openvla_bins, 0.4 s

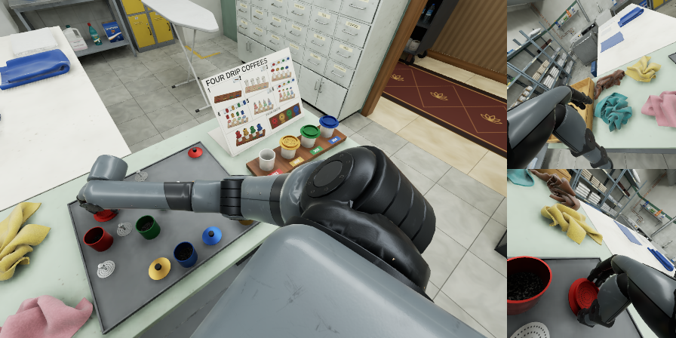R -475 125 712, -3 64 77, -98 -17 10, 53, tips 16 11 124, 27 81 125, 6 80 124, -13 40 61. L -586 349 95, 1 64 77, 89 35 -30, 96, tips 17 13 122, 29 -106 123, 6 -107 125, -18 -107 121. Base. Head -52 50. Camera 659, 0 -64 -77

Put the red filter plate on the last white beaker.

129 123 123 128 128 128 102 128 128 128 128 128 128 128 128 128 128 129 127 128 128 128 128 128 128 255 128 128 128 128 128 128 128 128 128 128 128 128 128 128 128 128 128
